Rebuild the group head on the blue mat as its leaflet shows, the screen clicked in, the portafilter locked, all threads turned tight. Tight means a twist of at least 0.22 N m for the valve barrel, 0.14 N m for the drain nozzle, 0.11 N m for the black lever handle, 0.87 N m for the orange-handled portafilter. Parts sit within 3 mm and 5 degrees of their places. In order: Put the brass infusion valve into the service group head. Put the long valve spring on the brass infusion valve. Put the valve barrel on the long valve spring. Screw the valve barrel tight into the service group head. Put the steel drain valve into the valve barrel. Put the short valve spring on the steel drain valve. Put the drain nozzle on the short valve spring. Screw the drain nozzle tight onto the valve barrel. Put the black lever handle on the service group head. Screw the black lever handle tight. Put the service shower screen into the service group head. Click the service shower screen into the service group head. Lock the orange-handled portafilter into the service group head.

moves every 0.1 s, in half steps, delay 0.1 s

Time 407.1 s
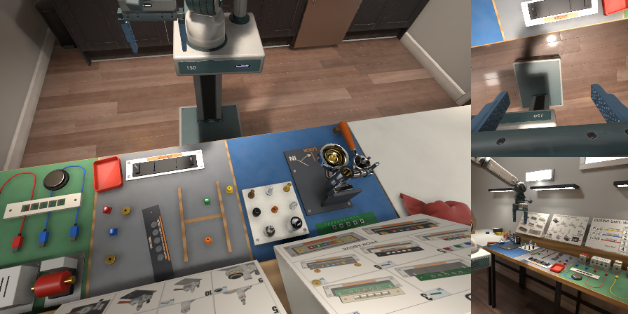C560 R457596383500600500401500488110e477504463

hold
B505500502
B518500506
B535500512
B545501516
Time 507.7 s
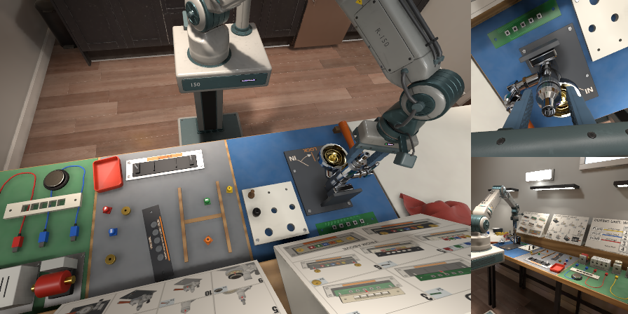C560 R586627323500600500400500505044e533541388

R500500500500392500500
R500500500501392498500
R499498502503392500500
R500500500502392501500
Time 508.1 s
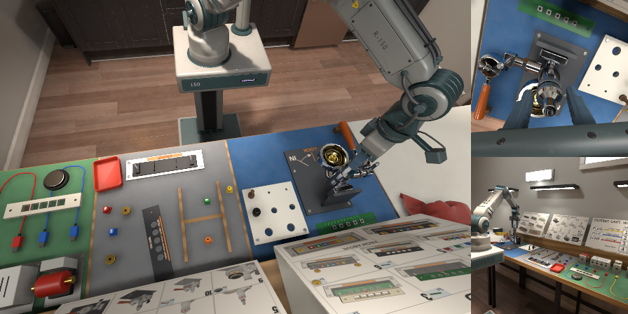C560 R586627323500600500427500432044e528541384

R500500500500394500500
R500500500500394500500
R498500499500392500500
R500500500500392500500
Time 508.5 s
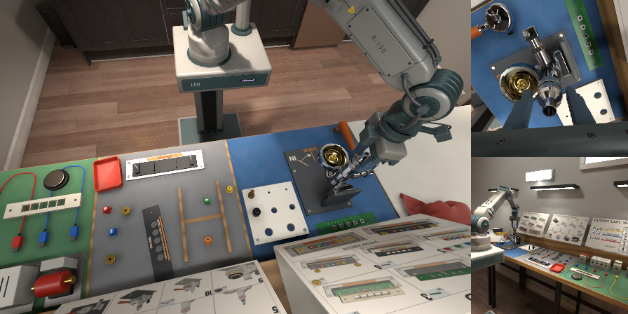C560 R586627323499600500496500400044e525542381

R500500500501392498500
R500500500503392500500
R498500499502392501500
R500500500500392500500
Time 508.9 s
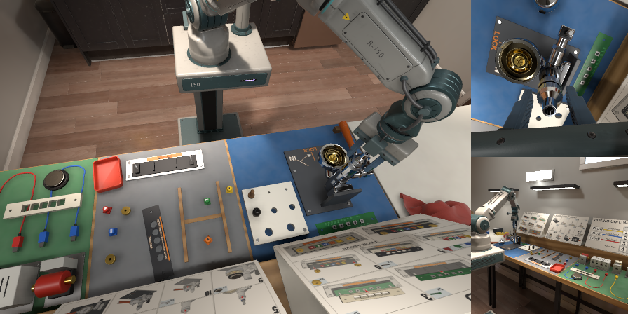C560 R586627323499600500568501427044e521544377

R499500502500392500500
R499500502500394500500
R500500500500414500500
R500502500500440500500
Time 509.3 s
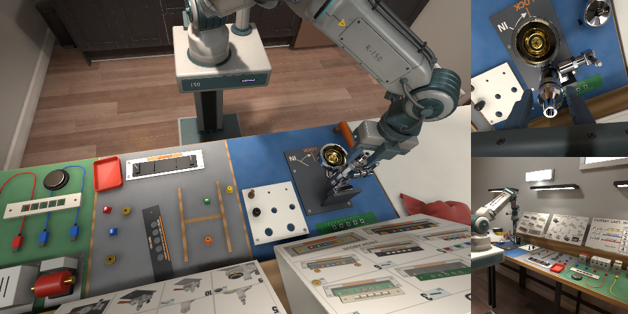C560 R586627323499600500600501495044e517546373

R500502500501468498500
hold
R498500499500498500500
R500500500500500500480
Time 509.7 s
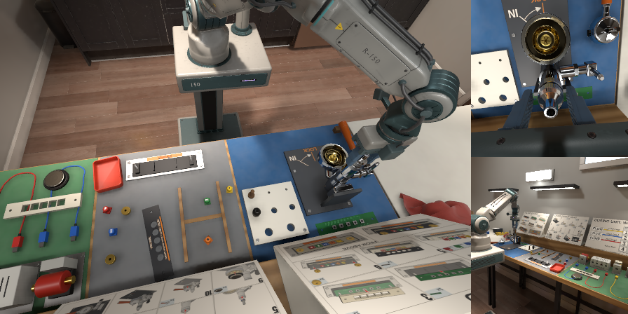C560 R586628323500600500599500516044e516547372

hold
hold
hold
R497500500500502500491
R497500500500532500500
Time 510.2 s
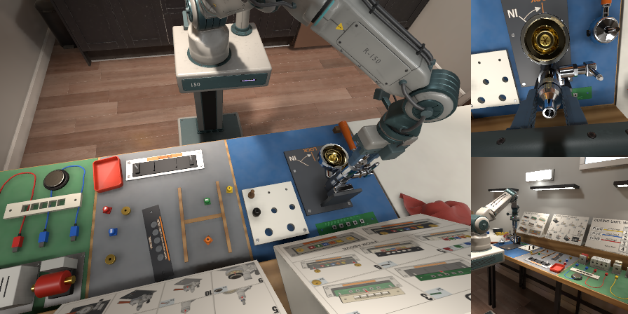C560 R586628323500600500599500516031e516547372

R497500500499572502500
R497500500499598502500
R497500500500606500500
R497500500500608500500
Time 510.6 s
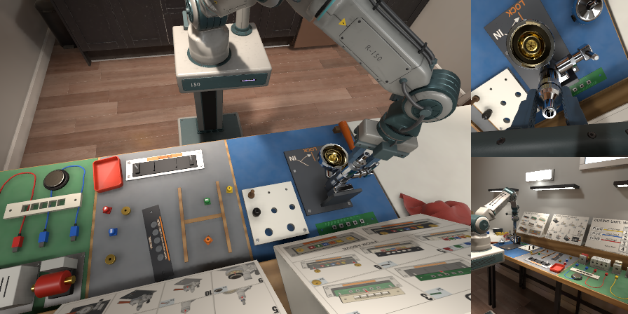C560 R586628323500600500593500464031e518545374

R497500500499608502500
R497500500499608502500
R497498500499608502500
R497498500499606502500
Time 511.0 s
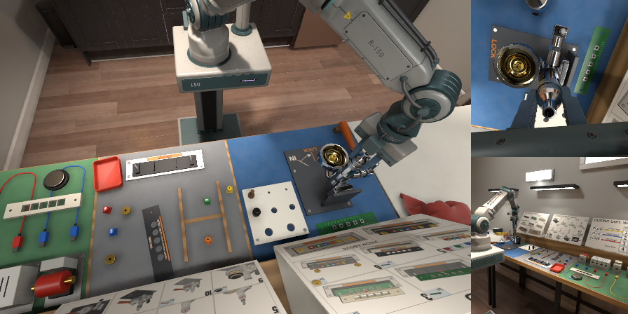C560 R586628323500600500541500409031e522543378

R497498500499606502500
R497498500499608502500
R497498500499608502500
R497498500499606502500
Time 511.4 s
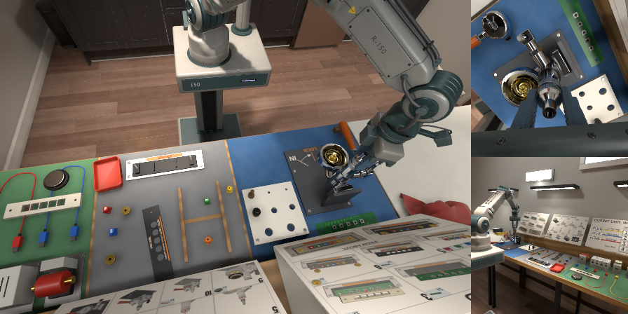C560 R586628323500600500466500406031e525542381

R497498500499606502500
R497498500499608502500
R497498500499608502500
R497498500499606502500
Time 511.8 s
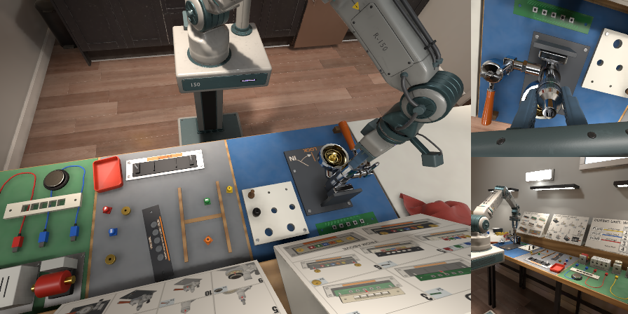C560 R586628323500600500410500457031e529541385

R497498500499606502500
R497498500499606502500
R497498500499606502500
R497498500499606502500
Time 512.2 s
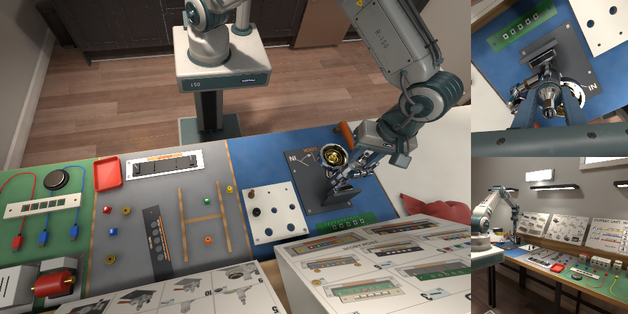C560 R586628323500600500405500532031e533541388

R497498500499606502500
R497498500499606502500
R497498500500606503500
R497498500502606501500
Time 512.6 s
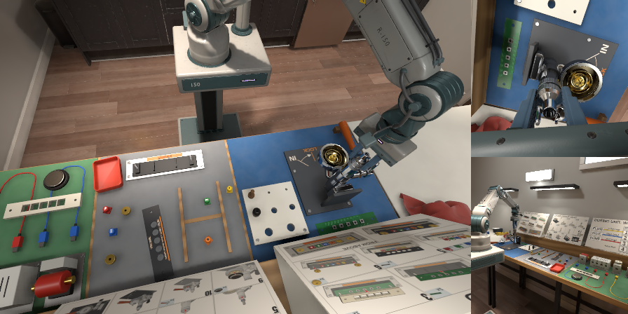C560 R586628323500600500455500589031e537542392

R497498500500606500500
R497496500499590502500
R497496500499566502500
R497496500500552500500
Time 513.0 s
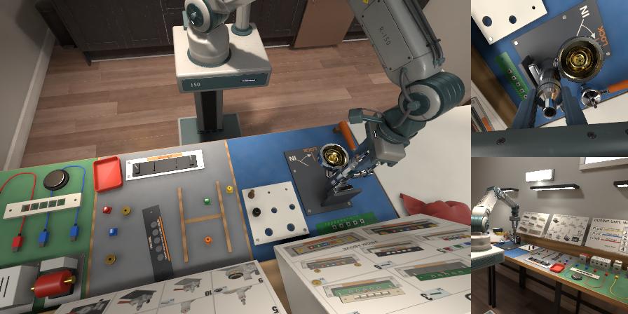C560 R586628323500600500522500598031e541543395

R497496500500550500500
R500496500500550500500
R501498498500548500500
R500498500500534500500
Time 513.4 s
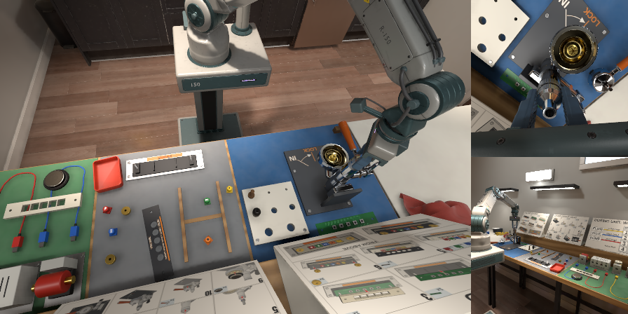C560 R586628323500600500555500584031e543544396

R498498499
hold
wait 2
R498498499500502500512
hold
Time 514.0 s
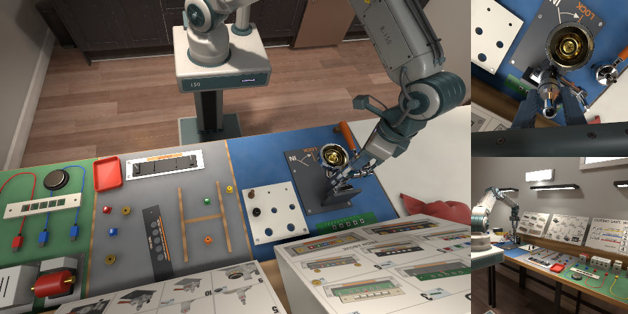C560 R586628323500600500562500578031e544544396

hold
R502500501500502500500
R502494501500498500500
R499474502500484500500
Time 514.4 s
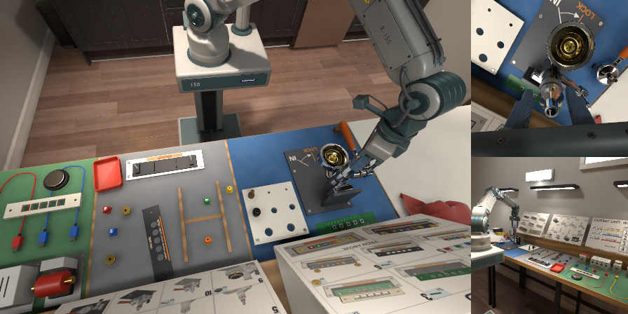C560 R586627323500600500563500577043e544544396

R497452500500470500500
R493438499500458500500
R479440494500450500500
R446464481500442500500
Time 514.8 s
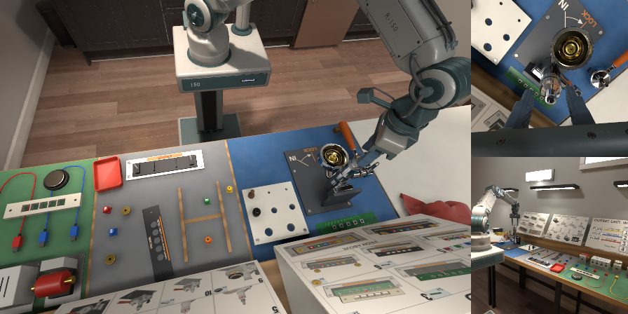C560 R585619323500600500547500588043e541541397

R412488472500436500500
R396500466501432498500
R396502466501430498500
R396504466500430500500
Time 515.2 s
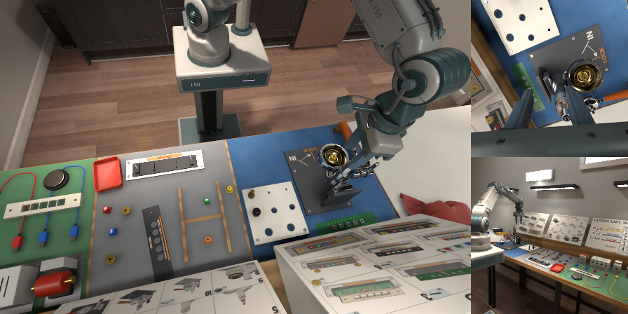C560 R570614318500600500503500600043e531534394

R397508468499430502500
R402520469500428500500
R410536470502426501500
R423556473502426501500
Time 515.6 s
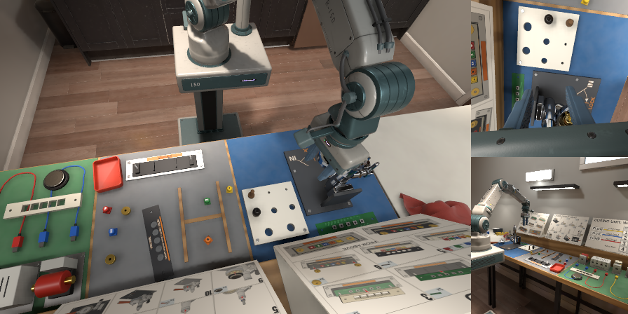C560 R549617311500600499453501588043e520531390

R438572481500426500500
R450590485500428500500
R459598487500430500500
R466604488500430500500
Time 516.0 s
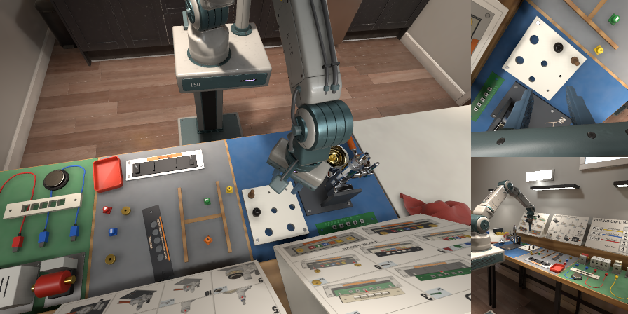C560 R535631306500600500415500552043e512534382

R468602489500432500500
R468598489498434499500
R472588490498442499500
R478566492500456500500
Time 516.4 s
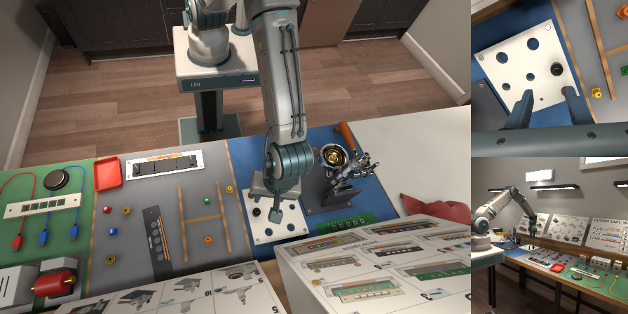C560 R528653303500600500400500505043e507542372

R485542496500472500500
R493520499500486500500
hold
hold
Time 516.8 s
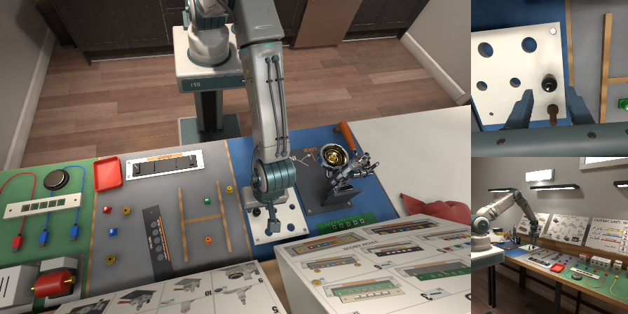C560 R524663302500600500402500481043e504548367

R501512498
R500524497
R500532497
R501530496
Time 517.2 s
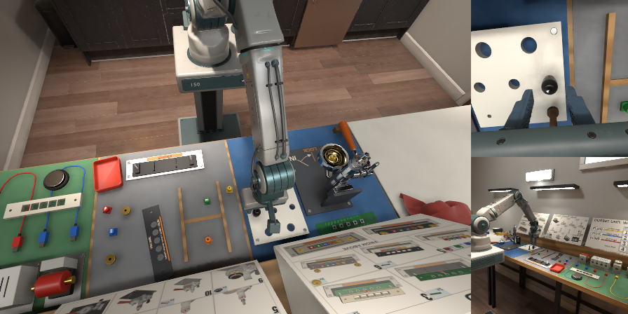C560 R524666302500600500402500481043e505549366

R500530497
R501528496
hold
R500506500
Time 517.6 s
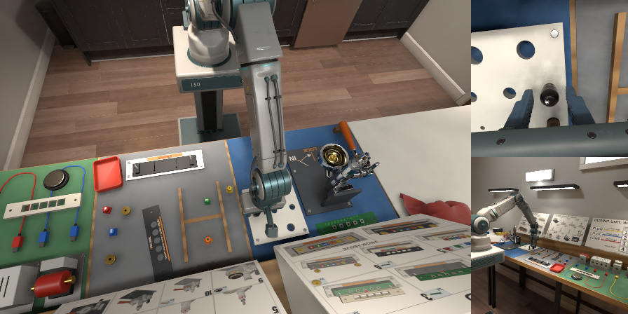C560 R524672301500600500402500481043e505554363

hold
R499500502499500502471
hold
hold
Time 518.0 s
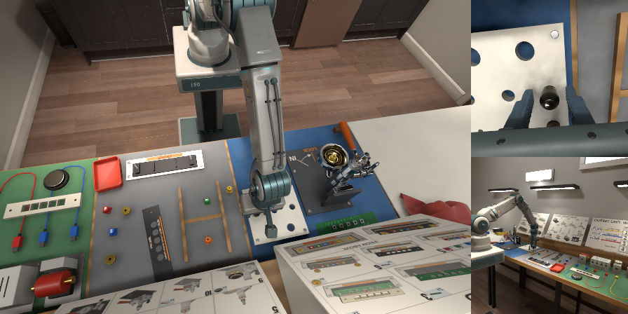C560 R524673301500600500402500481035e506554363

hold
hold
hold
R500476500
R503454500
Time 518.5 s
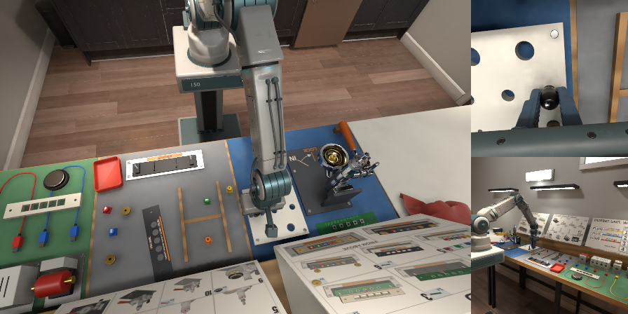C560 R524673301499600500402499481024e506554363

R513436506
R527430512
R542422519
R555414524
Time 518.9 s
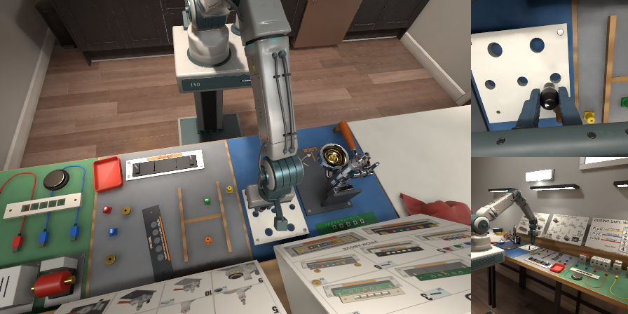C560 R528659303500600499402499481024e506547368

R561410527501498498500
R562410528
R561412527
R564410526
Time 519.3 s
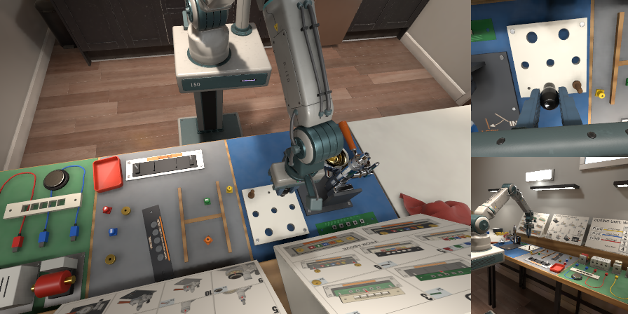C560 R541640308500600500402500481024e510537377

R564410526
R562410528
R567414526
R572420526
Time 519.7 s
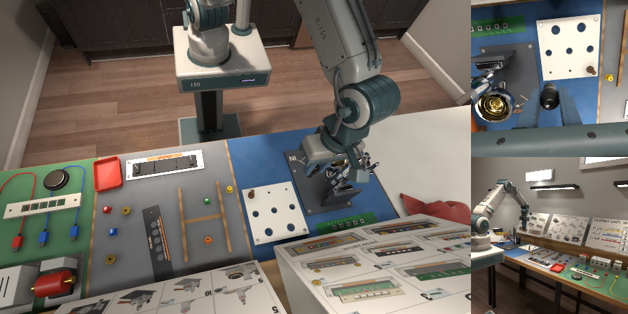C560 R554621314500600500402500481024e513531385

R582434526
R592448526
R601468526
R607482523500498500500
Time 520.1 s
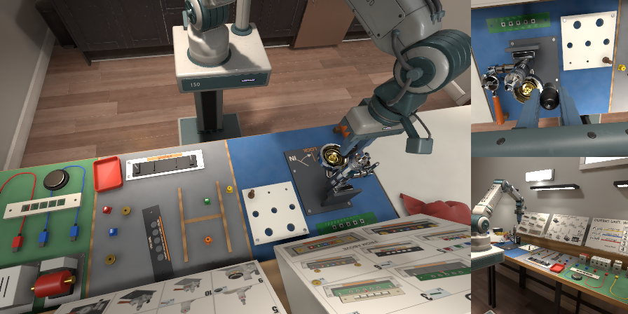C560 R572608320500600500402500481024e519531389

R609492522
R610498520
R603518520
R591540518
